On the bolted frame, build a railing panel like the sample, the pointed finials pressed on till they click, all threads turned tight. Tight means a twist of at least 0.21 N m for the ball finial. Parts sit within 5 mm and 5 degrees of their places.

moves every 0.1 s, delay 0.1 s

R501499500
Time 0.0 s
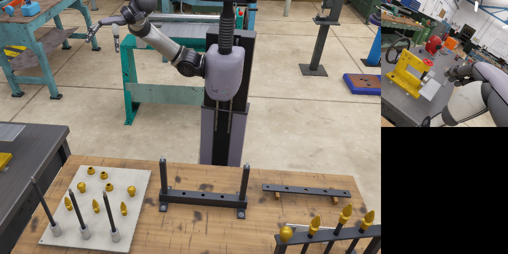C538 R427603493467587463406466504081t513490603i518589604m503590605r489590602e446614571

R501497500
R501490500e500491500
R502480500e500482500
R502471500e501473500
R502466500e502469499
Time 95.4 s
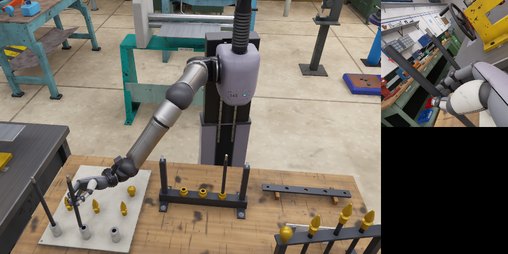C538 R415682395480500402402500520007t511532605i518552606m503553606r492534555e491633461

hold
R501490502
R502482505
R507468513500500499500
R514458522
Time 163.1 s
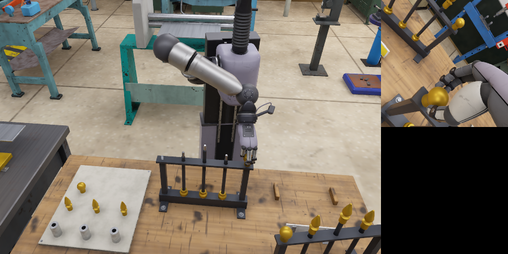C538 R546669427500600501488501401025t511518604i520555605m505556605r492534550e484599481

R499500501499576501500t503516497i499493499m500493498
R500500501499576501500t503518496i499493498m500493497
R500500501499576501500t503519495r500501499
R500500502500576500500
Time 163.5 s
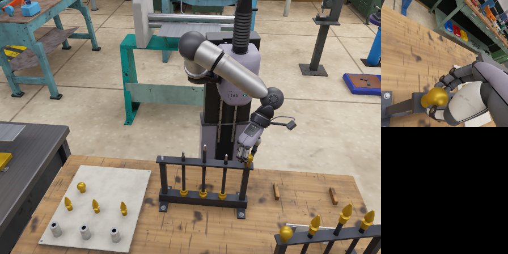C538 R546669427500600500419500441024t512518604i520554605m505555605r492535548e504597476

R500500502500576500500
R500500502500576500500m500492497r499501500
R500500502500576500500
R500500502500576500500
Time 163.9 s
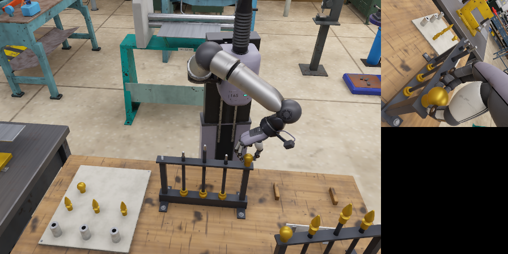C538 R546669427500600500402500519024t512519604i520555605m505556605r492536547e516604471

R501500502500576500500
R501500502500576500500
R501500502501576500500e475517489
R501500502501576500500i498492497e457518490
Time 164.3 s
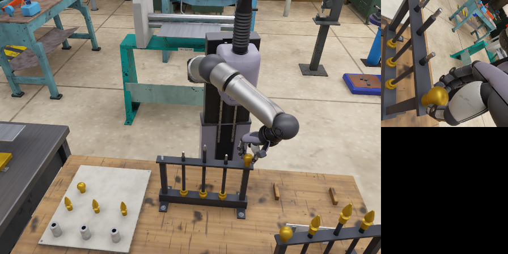C538 R546669428500600499446501584024t512519604i521555605m505556605r491536547e517612466

R501500502501576500500e441519493
R501500501501576500500e430521498
R502499501501576500500e424522505
R502499501500577500500e425516513
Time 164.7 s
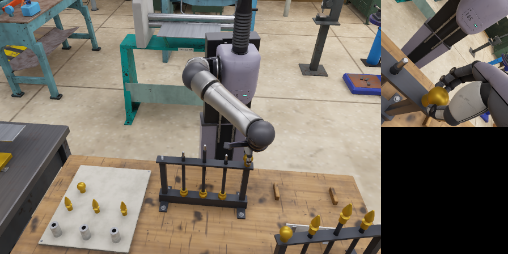C538 R546670428500600500524500597024t512519604i520555605m505556605r491536547e502617464

R502499500500577500500
R502499500500577500500
R502499500499576499500
R502499500499576499500
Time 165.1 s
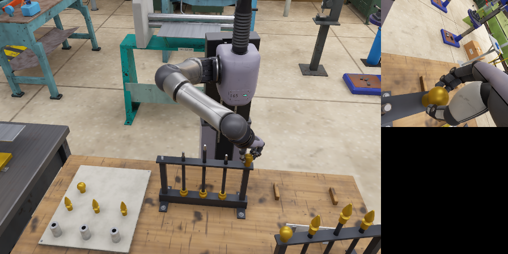C538 R546670428499600500582501557024t512519604i520555605m505556605r491536547e481620469

R502499500499571499500
R502499500499562498500
R501499500499546498500
R501499500499528498500
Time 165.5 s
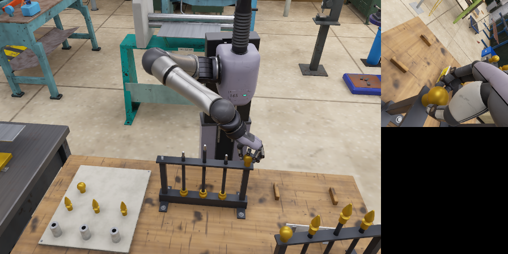C538 R546670427499600501596502473024t512519604i520555605m505556605r491536547e472609481

Rt503512498i499494499m500495499
hold
hold
Rm500494498
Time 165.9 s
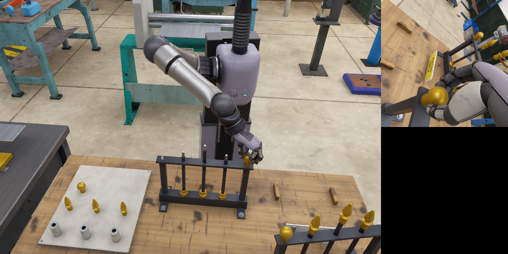C538 R546670427501600500587499451025t513519604i520556605m505556605r491536547e473603485

hold
Rt501506499i499497499m500497499
Rt500501500i500501500m500500501
Rt500499500i500502500m500502500
Rt500497500i500503500m500503500
Rt500496500i500504500m500504500
Rt500495500i500506500m500507500r500499502
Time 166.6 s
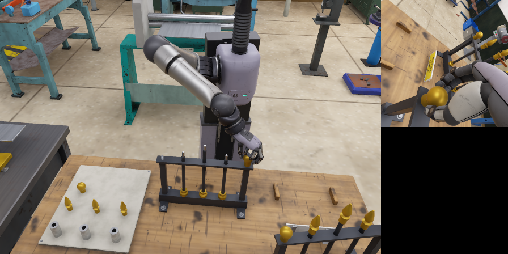C538 R546670427500600500587500451030t513516605i520558605m505558606r491536547e474603485

Rt500498500r500498505
Rr501498506
Rt500501500r501499505
Rt500501500i500501500r500499504
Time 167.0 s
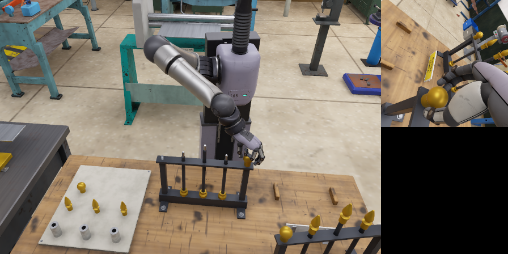C538 R546670427500600500587500451038t513513605i520563605m505564606r491534552e474603485

R502499501500493501500
R502499502500480501500
R502500502500463501500r500500501
R500500501500446500500
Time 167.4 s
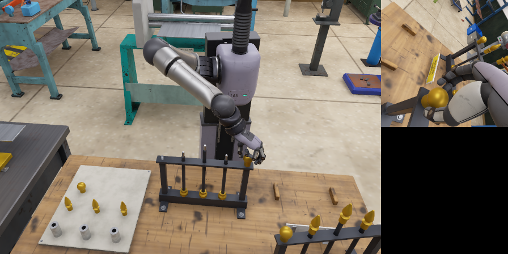C538 R547669427500600500590500456038t513514605i520564605m505565606r491533555e473605484

R500500501500434500500
R500499501501427499500
R501499502501424499500
R501499503501424498500
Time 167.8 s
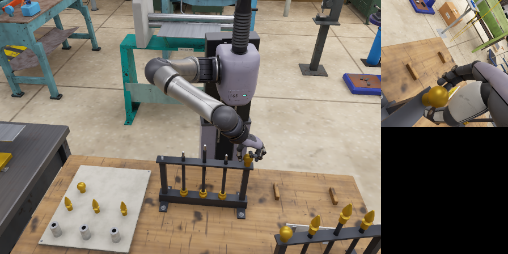C538 R546670427498600500599502517038t513514605i520564605m505565606r491534556e475617474

R500499503501424499500
R499499502501424499500
R499499502500423500500
R500499501500423500500e559500490
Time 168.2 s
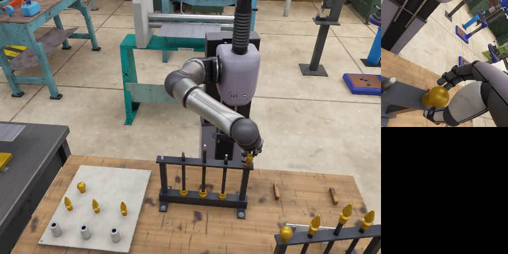C538 R546670427500600500546500589038t513514605i520564605m505565606r491534556e491623464

R500499501500424500500e559482499
R500498501500424501500e554470508
R499497501500424501500e541466513
R499497500500424501500e531464518
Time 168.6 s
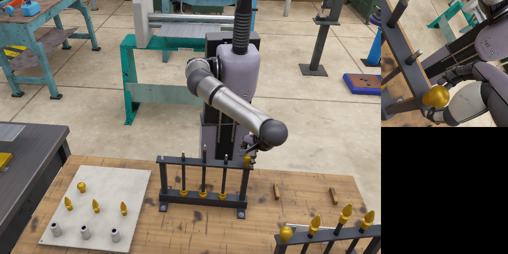C538 R546670427501600499467501594038t513514605i520564605m505565606r491534556e509621462

R498498499500424501500e520462520
R499499499500424501500e512459524
R499499500500424501500e500460525
R500499500501424501500
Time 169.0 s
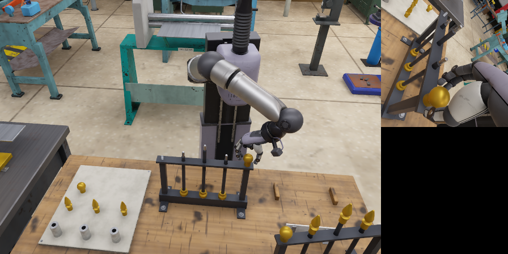C538 R546670427501600499409501541038t513514605i520564605m505565606r491534556e516609468

R500499500501424501500
R501498500500424501500
R502499500500424500500
R503499501500424500500
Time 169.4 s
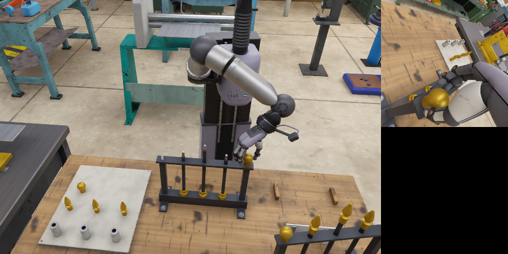C538 R545670426500600500408500461038t513514605i520564605m505565606r491534556e511599475

R503499502500424500500
R503499502500424500500
R503499503500424500500
R503499503499424500500
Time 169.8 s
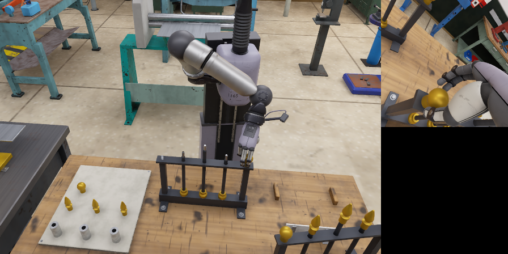C538 R546670426500600501465501406038t513514605i520564605m505565606r491534556e493597479

R503499502499429500500
R502499502499437500500
R501499501498453500500
R501499500498471499500
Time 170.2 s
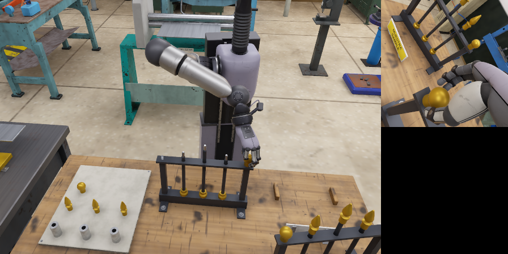C538 R547670427500600501538501408038t513514605i520564605m505565606r491534556e475604482

hold
R502499500500495500500
hold
hold
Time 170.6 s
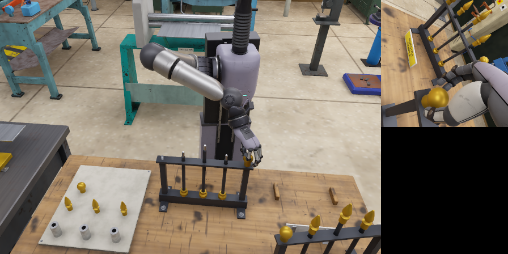C538 R547670427500600500554500416038t513514605i520564605m505565606r491534556e470608483

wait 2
Rt500506500i500495500m500494500
hold
Ri500495500m500494500
Rt500500499i500495500m500494500
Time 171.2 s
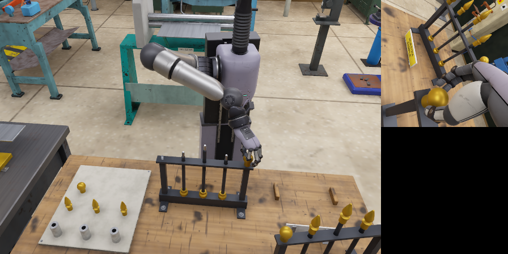C538 R547670427500600500554500416032t513516605i520561605m505561606r491534556e470608483

Ri500495500m500494500
Rt500499500i500495500m500494500
Ri500495500m500499499
Ri500494500
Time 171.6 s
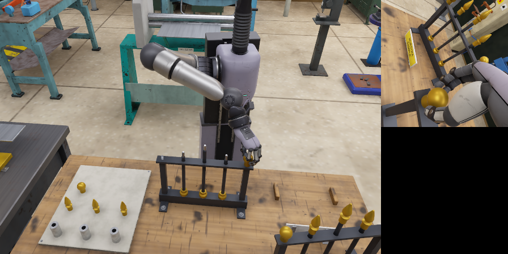C538 R547670427500600500554500416028t513516604i520556605m505556606r491534556e470608483

Rt500502500i500498500m500498499
Rt500509499i499497499m500493499r500500499
Rt501514497i498495497m500491497r500500497
Rt501514497i499494498
R500499501500507500500i499494498
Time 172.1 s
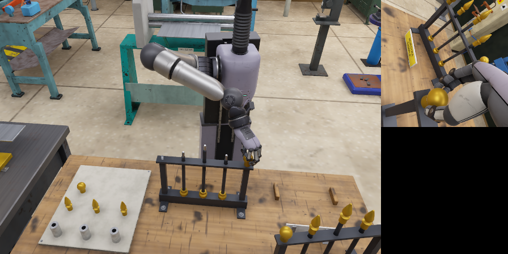C538 R547670427500600500554500416025t513516605i520553605m505554606r491534555e470608483

R500499501500520500500r500500498
R500499501500538500500t501513497r500500498
R500499501500555501500i499493498m499492497r500500498
R500499500500566501500t501514497m499491497r500500498
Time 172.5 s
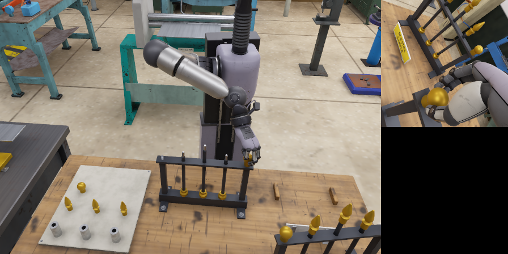C538 R547670427500600501533501406024t513517604i520553605m505555606r491534551e473606483

R499499500499573501500t501516496i498492497m499490496r500500498
R499499501499575501500t501517496i498491497m500489496r500501498
R499499501498576501500m500490496r500501498
R499499502499576501500
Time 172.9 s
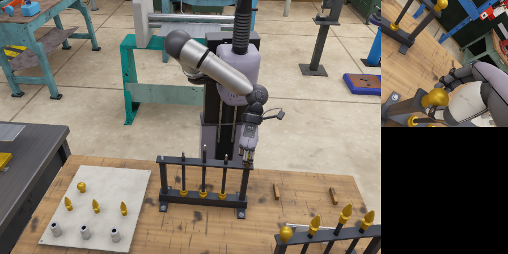C538 R546670426500600501459501409024t513517604i520553605m505554605r491534549e491597480

R499499502499576501500r500501498
R499499502499576501500
R499499503499576501500
R500499503499576501500
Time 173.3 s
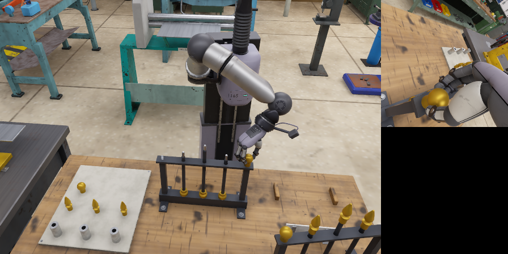C538 R545670426500600500405500468024t512517604i520552605m505554605r491535547e509598476

R500499503500576500500
R501499503500575500500
R501499503500575500500
R502499503500575500500t503518496r500501500
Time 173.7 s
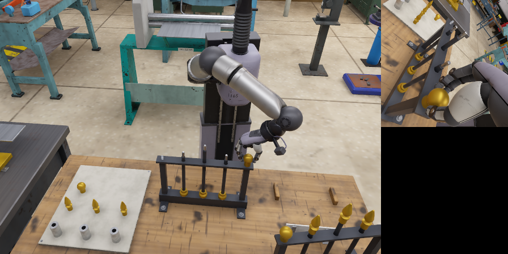C538 R545670427500600500412500548024t512517604i520552605m505554605r491535547e518606470

R502499503500576500500
R503499502500576500500e472518488
R503499502500576500500e454519489
R502500501501576500500e439521492
